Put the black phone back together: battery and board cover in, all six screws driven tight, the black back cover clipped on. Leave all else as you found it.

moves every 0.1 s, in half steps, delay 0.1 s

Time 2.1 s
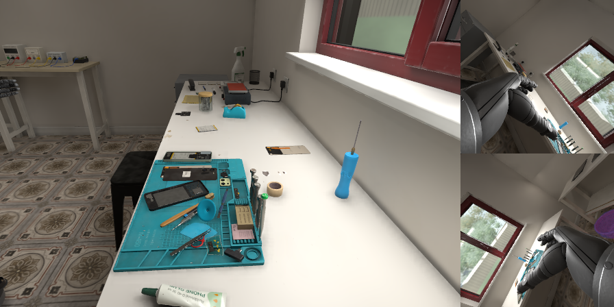C527 R294545345581483555557511419080t513490603i518589604m503590605r489590602l476588586e182520319 L301551475588486456456505410081t513510603i518411604m503411605r489410602l476412586e192521482

hold
R500494500 L500494500
R500480500e500482500 L500480500e500482500
R500466500e500466500 L498466500e500466500
R498458500e502454500 L498458500e502454500
R498464500e502460500 L498464500e502460500
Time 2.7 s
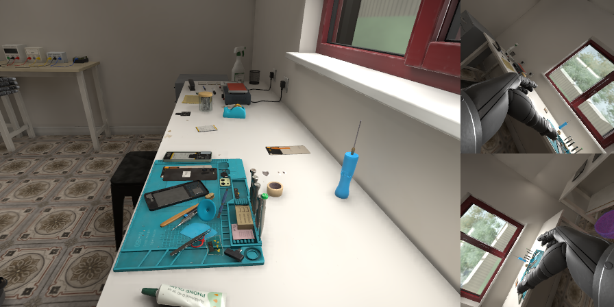C527 R294541345581483555557512419080t513490603i518589604m503590605r489590602l476588586e182516319 L301548475588486456456505410081t513510603i518411604m503411605r489410602l476412586e192517482

hold
hold
R500496500
hold
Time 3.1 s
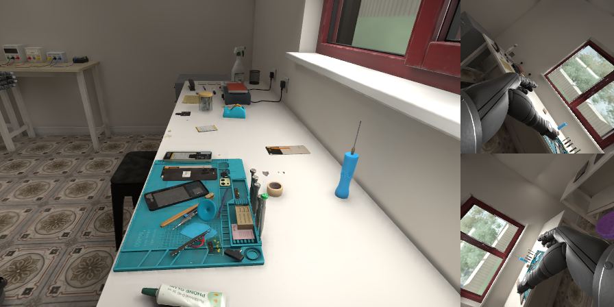C527 R294538345581483555557511419080t513490603i518589604m503590605r489590602l476588586e182513319 L301545475588486456456505410081t513510603i518411604m503411605r489410602l476412586e192514482

hold
hold
hold
B504501500
B509502499
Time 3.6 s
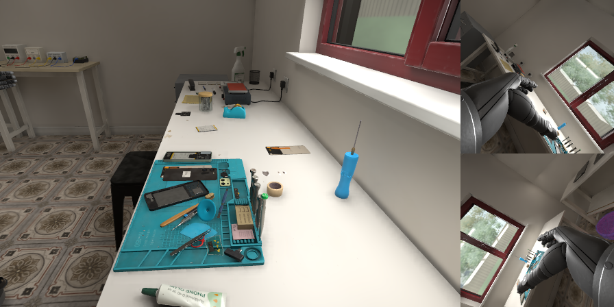C527 R294537345581483555557511419080t513490603i518589604m503590605r489590602l476588586e183513319 L301544475588486456456505410081t513510603i518411604m503411605r489410602l476412586e192514482

B516504498
B522506498
B528507498
B533508497
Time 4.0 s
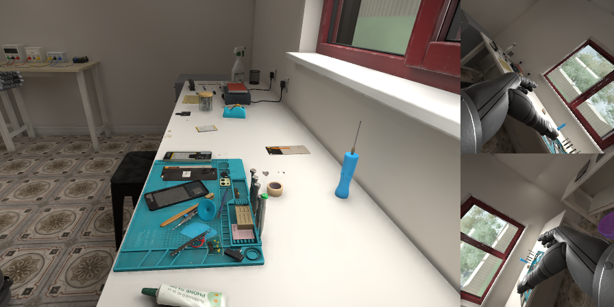C527 R302537346582483555557511419080t513490603i518589604m503590605r489590602l476588586e191513321 L310544476588486455455505411081t513510603i518411604m503411605r489410602l476412586e202514483

B538509496
B543511496
B548512495
B553513495
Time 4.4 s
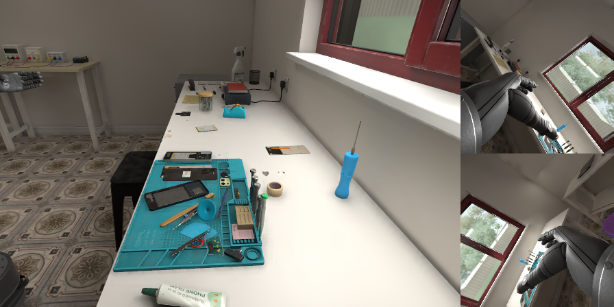C527 R319537347582483554556511418080t513490603i518589604m503590605r489590602l476588586e208513323 L329544477588485454454505411081t513510603i518411604m503411605r489410602l476412586e220514486

B557514495
B560515495
B563516494
B566516493
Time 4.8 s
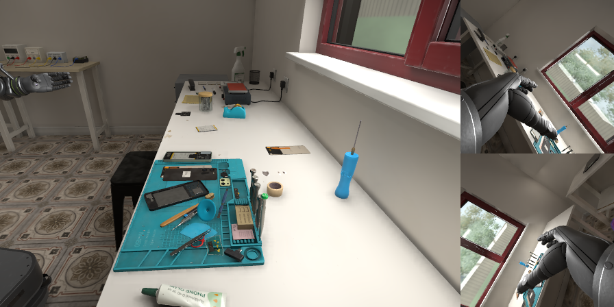C527 R344537349583483553555511417080t513490603i518589604m503590605r489590602l476588586e232513327 L356544478587486453453505412081t513510603i518411604m503411605r489410602l476412586e247514489

B568517493
B569517493
B570518494
B571518494
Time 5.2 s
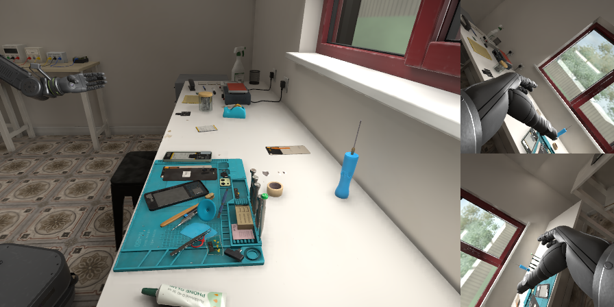C527 R373537350584483551553512416080t513490603i518589604m503590605r489590602l476588586e260513330 L387544480586486451451505413081t513510603i518411604m503411605r489410602l476412586e278514492

B572518493
B571517493
B570517493
B568517494
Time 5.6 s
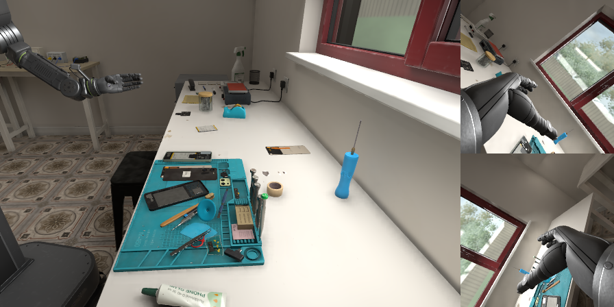C527 R402538351585483549551512415080t513490603i518589604m503590605r489590602l476588586e289513333 L419545480585486449450505414081t513510603i518411604m503411605r489410602l476412586e311514495

B566516494
B563515494
B561515494
B557515494
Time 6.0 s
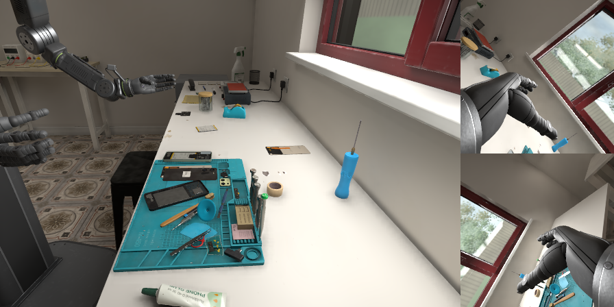C527 R429538351586483548550512414080t513490603i518589604m503590605r489590602l476588586e315513336 L448545480584486448448505415081t513510603i518411604m503411605r489410602l476412586e340514496

B553513495
B549512495
B545511496
B539510496
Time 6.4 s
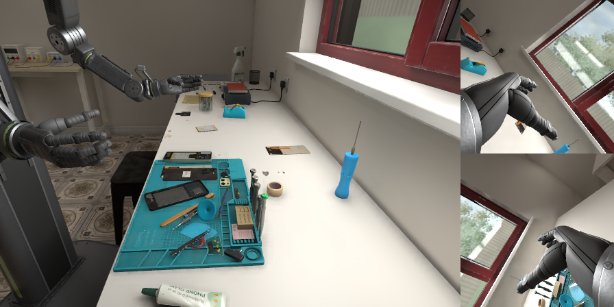C527 R450538351587483546549512413080t513490603i518589604m503590605r489590602l476588586e335513337 L470545479583486447447505416081t513510603i518411604m503411605r489410602l476412586e362514498

B534508497
B528507497
B523506498
B517505499
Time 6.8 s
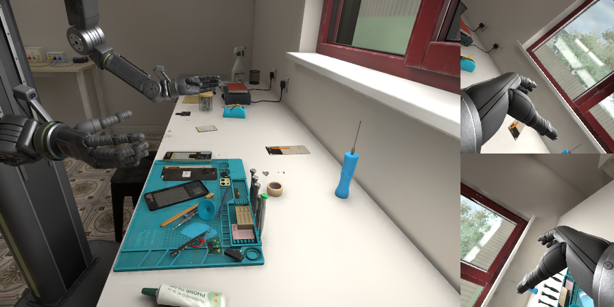C527 R462538351587483546548512413080t513490603i518589604m503590605r489590602l476588586e347513338 L484545479583486446446505416081t513510603i518411604m503411605r489410602l476412586e376514498

B511503499
hold
hold
hold
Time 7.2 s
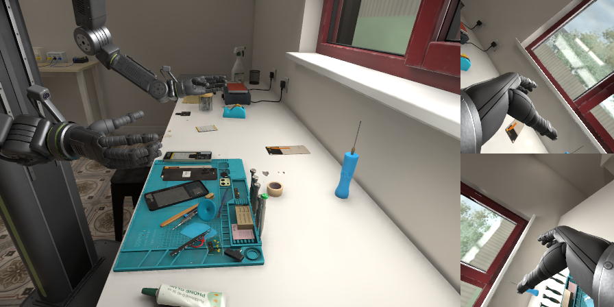C527 R464538351587483546548512413080t513490603i518589604m503590605r489590602l476588586e350513338 L487545479583486446446505416081t513510603i518411604m503411605r489410602l476412586e379514498

hold
Li499500500m500510501r500506501l500501500
Li497500500m500536490r500528499l501515506
Li496500500m501550470r501552479l504541500
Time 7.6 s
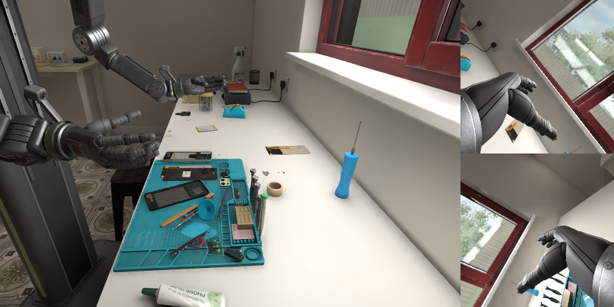C527 R464538351587483546548512413080t513490603i518589604m503590605r489590602l476588586e350513338 L486544479583486446446505416080t513510603i517411604m503424605r489419603l477416587e379514498

Li496500500m502539462r502549457l506553479
Lm502519470r500528459l504538462
Lr500505474l501516465
Lm500502494r500500490l500500483
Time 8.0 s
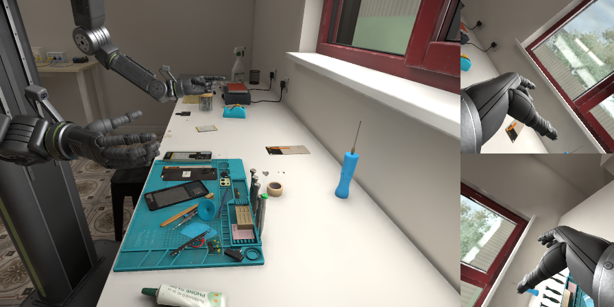C527 R464537351587483546548511413080t513490603i518589604m503590605r489590602l476588586e350513338 L486544479583486446446505416060t513511603i513412604m505463567r491466560l482468557e379514498

Lm500500495r500500496l501500496
R499498496496500501500 L500502502500498502500t500495501i500505501r501500498l501500497
R498496488489500504500 L496508510501494508500t500491500
R496494473478498511500 L491516517503488519500t500490498i500505500
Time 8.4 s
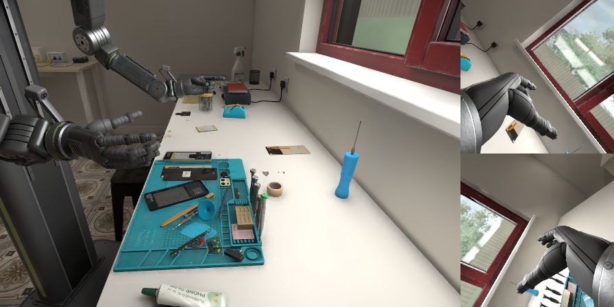C527 R464537350587484546548510413080t513490603i518589604m503590605r489590602l476588586e350513338 L486545479583487447447504416053t513506604i513418606m505463562r492466556l482467551e378514498

R492492458465498517500 L485526528505482531500i500501498
R491488444452496521500 L480536539505474543500t500497497
R489486431439496525500 L476544549508468552500e444506404
R489484429437496527500 L476546551507466556500t500497499i500502499e455512371
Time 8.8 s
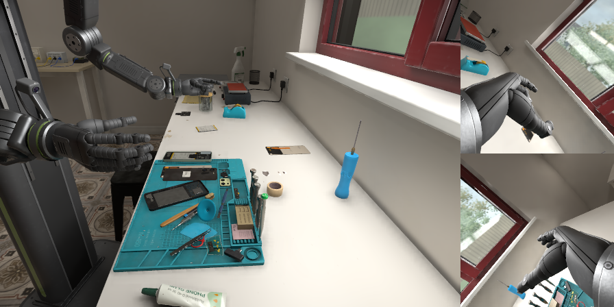C527 R463537342587505549549495413080t513490603i518589604m503590605r489590602l476588586e346510335 L484551485590506458458497409045t513499601i513420604m505463562r492466556l482467550e371514489

R490484436443496525500 L479544545506470552500t500489500i500512502m500500499r500500498l500499499e476514355
R492488446452498521500 L482536538506474541500t499500500i500502498m500500501r500500499l500499500e496514356
R493490454456498519500 L485528532505478535500t500494500i500507500m500500499r500500499l500500499e500508433
R494488448450498520500 L486532536506474539500t501489499i501512499m500500497r500500497l500500498
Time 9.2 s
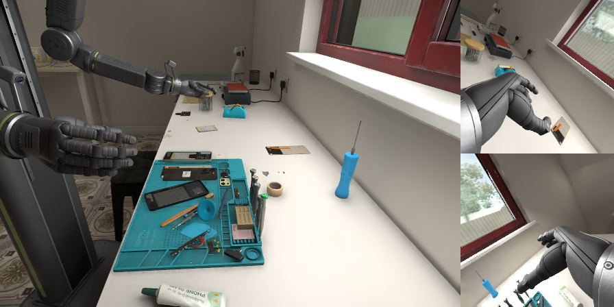C527 R461535333584530545553477418080t513490603i518589604m503590605r489590602l476588586e342509337 L481557493591531473474492404037t512495601i513426604m505463562r492466555l482467550e368516469

R491486440441496525500 L483546546506470552500t499505500i499495499m500500501r500500501l500501500
R490484434435496528500 L478560551506466562500i500492497m500500501
R489484427430496532500 L477564555508464566500i499489497m500500502r500500502l500500501
R489486425430496532500 L479562553508462566500
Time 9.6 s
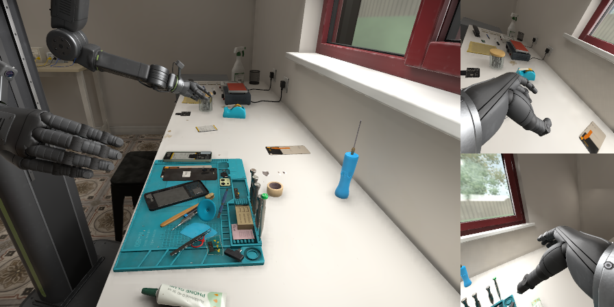C527 R460534322576556533559459431080t513490603i518589604m503590605r489590602l476588586e341511343 L478566502582557491494492401042t512498601i513423602m505463562r492466555l482468550e370517479

R490486423428496531500 L481560554508462566500l501500501
R492486424428496531500 L481558556508462566500
R491486426428496531500 L483556558508462566500
R493488432433498530500 L485552554509464560500t501500500
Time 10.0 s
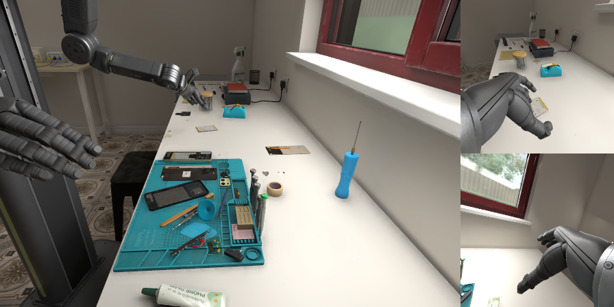C527 R458532309564577508570447451080t513490603i518589604m503590605r489590602l476588586e343511341 L474577511557582509517499401044t511499601i512422602m505463562r492466555l482468550e381520480

R491490440439498527500 L486546548508466554500
R493492452452498521500 L490536539506474541500
R495494465465498515500 L491526529503480531500
R497496479478498509500 L495516517503488519500
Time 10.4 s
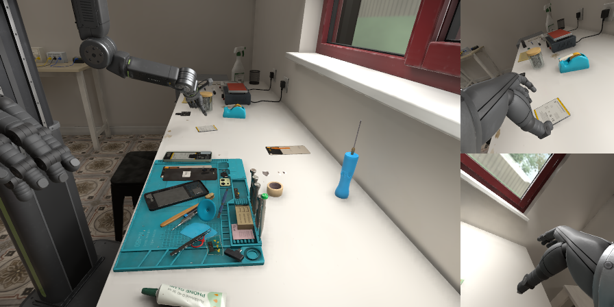C527 R456532300553584485577445468080t513490603i518589604m503590605r489590602l476588586e345510337 L472584518532593519531508405044t512499601i512422602m505463562r492466555l483468550e393523479

R498496489489500504500 L496508510
hold
R498498500
hold
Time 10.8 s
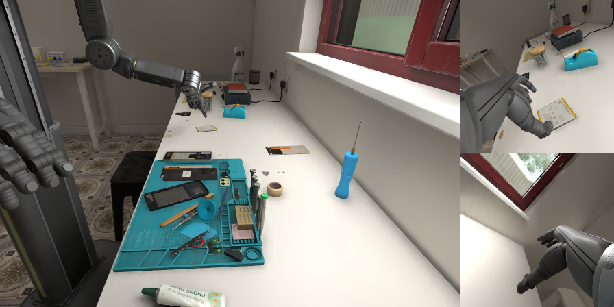C527 R456531298551584481579445471080t513490603i518589604m503590605r489590602l476588586e345510337 L471585519528594521534511406044t512499601i512422602m505463562r492466555l483468550e396523479

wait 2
L501506504497500504500t500503503i500496504
L505512507493500509500t501504504
L508522511488500514500t501503503
L512532516485500520500t500501501e549500500
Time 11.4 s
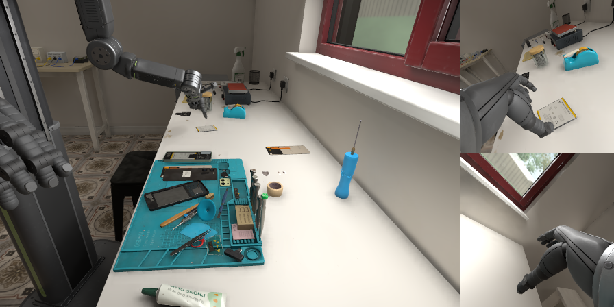C527 R456531298551584481579445471080t513490603i518589604m503590605r489590602l476588586e345510337 L472586520525595519533510406050t513503604i512417605m505463562r492466555l483468550e398523480

L515542521482500525500e566498494
L519546521479500529500e580496490
L517544519478500527500e582492493
L516540517480500525500e577490500
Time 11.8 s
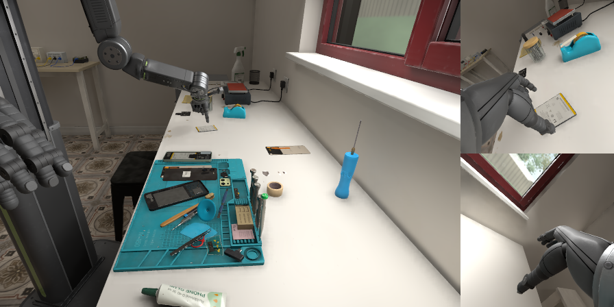C527 R456531298551584481579445471080t513490603i518589604m503590605r489590602l476588586e345510337 L474593523511599509532505406050t512503605i512418606m505463562r492466555l483468550e410522479

L510530512485502520500e562488504
L509522509490502515500e548490504
L503512507493500507500
hold
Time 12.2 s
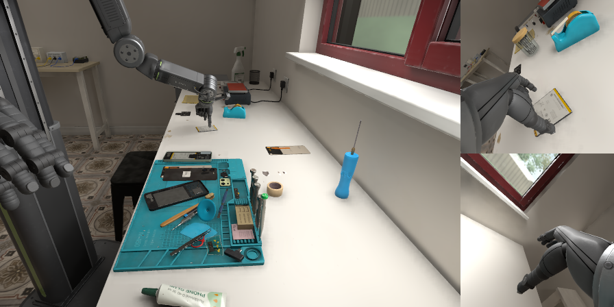C527 R456531298551584481579445471080t513490603i518589604m503590605r489590602l476588586e345510337 L476598524500600501531501405050t512503605i512418606m505463562r492466555l483468550e419521479

hold
L500498500500500500500
hold
hold
hold
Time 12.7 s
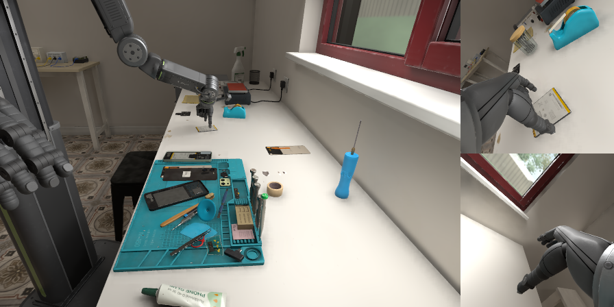C527 R456531298551584481579445471080t513490603i518589604m503590605r489590602l476588586e345510337 L476598524500600500532500405050t512503605i512418606m505463562r492466555l483468550e419521479

L498508500
L498516500
L500524500
L500526500
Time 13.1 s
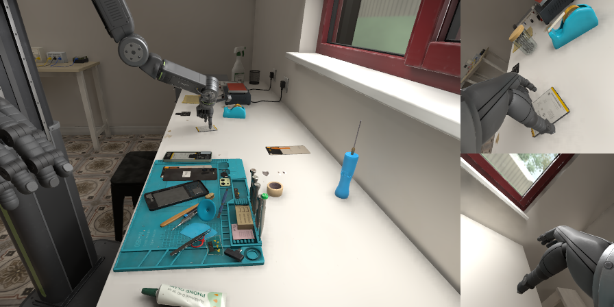C527 R456531298551584481579445471080t513490603i518589604m503590605r489590602l476588586e345510337 L476600524500600500532500405050t512503605i512418606m505463562r492466555l483468550e421520479

L500524500
L498518500
L498510502
hold
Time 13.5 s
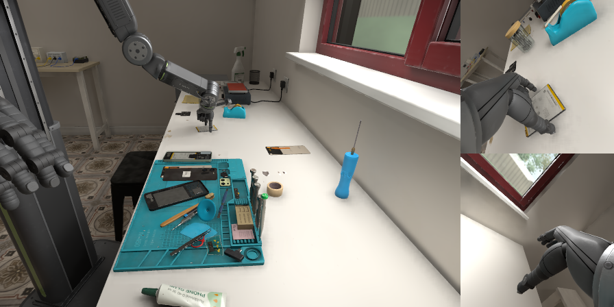C527 R456531298551584481579445471080t513490603i518589604m503590605r489590602l476588586e345510337 L476603524500600500532500405050t512503605i512418606m505463562r492466555l483468550e423519480

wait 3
Li501500500
hold
L498506500
hold
Li501500499
L498504502t500500499
